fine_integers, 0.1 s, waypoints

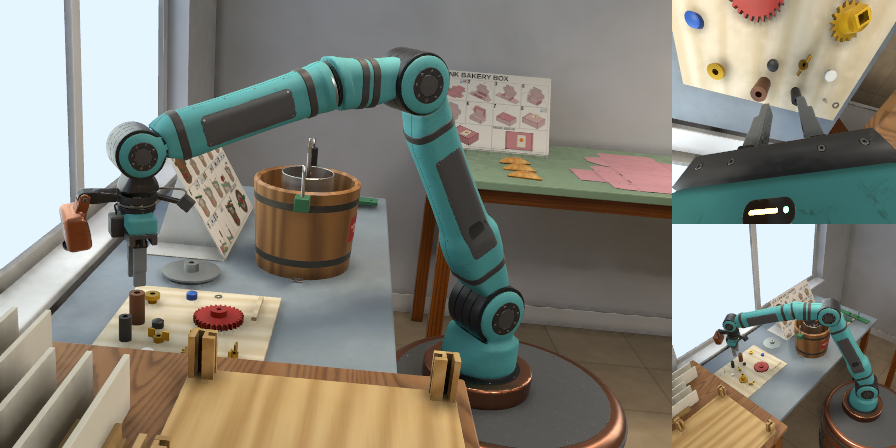R 697 516 122, 0 -1 -100, -60 80 -1, 36. Base. Camera 168 1664 645, 15 -94 -31, -98 -18 8
69694,51635,12194,-9878,29819,-176,3551,0,0,0

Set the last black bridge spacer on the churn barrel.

70641,54591,7053,-9340,29944,-91,3551,-1,-5,0
